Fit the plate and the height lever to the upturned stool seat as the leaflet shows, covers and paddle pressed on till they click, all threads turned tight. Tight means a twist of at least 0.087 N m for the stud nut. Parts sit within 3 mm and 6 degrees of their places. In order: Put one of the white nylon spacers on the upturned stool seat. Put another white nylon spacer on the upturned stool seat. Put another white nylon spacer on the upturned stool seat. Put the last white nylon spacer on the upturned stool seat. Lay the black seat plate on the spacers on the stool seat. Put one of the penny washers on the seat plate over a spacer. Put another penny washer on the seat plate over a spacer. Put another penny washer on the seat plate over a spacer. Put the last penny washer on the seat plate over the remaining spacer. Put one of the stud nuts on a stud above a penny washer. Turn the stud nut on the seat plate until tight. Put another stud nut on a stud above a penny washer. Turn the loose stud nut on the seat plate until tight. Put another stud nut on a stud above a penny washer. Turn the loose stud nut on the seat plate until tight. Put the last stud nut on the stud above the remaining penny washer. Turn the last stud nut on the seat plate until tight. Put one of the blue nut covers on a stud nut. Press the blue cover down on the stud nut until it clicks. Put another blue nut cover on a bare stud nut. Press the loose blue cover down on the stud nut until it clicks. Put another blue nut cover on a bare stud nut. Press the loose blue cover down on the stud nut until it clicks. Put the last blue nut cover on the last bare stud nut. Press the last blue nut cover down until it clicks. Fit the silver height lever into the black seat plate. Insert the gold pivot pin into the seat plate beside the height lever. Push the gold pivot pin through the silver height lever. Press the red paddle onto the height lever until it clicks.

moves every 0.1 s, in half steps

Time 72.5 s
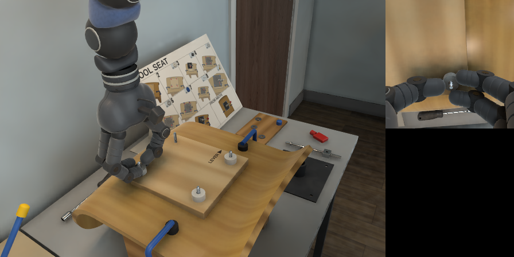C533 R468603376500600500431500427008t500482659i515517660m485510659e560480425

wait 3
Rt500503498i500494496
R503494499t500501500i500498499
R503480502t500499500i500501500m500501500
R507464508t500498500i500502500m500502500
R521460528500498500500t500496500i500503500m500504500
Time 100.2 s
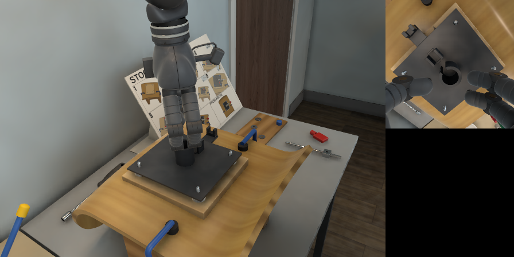C533 R490587378501600496516496401044t500465658i515532660m485532660e585470429

hold
hold
R511496513t500510501i500492500m500491500
R519496532t500513501i500488500m500488500
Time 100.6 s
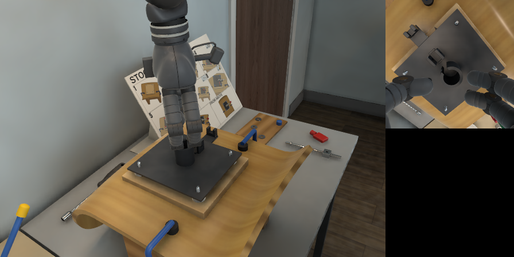C533 R490587378501600496516496401044t500466658i515532660m485532660e586470429

R528496551t500502499i500499499m500498499
R534496566t500507496i500494497m500494497
R542496579502500501500t500501500i500496500m500496500
R546496589t500501501i500496501m500496501e567498511
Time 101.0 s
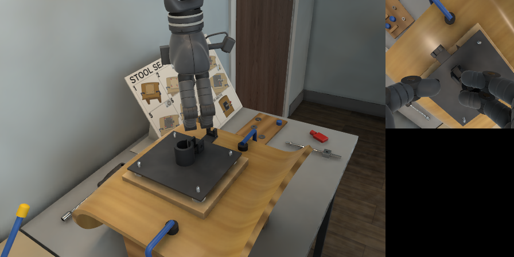C533 R497587393500600495517495401023t500477657i515523659m485522659e598472433

R549496595t500501502i500497502
R550496598t500505498i500496498m500495498
R549496600t500514493i500489494m500489494
R550496598504500500500t500501499i500498499m500498499
